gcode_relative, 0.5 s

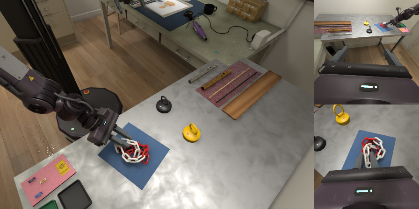R 430 -551 53, 72 -15 -68, -20 -98 0, 19. L 396 72 224, 39 -83 -40, -90 -43 1, 110. Camera 517 -811 598, 2 62 -79, 100 2 4

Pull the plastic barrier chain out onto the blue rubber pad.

T1 G91 G1 X-0.1 Y-0.1 Z-0.5 A0.0 B0.0 C0.0 S50.0
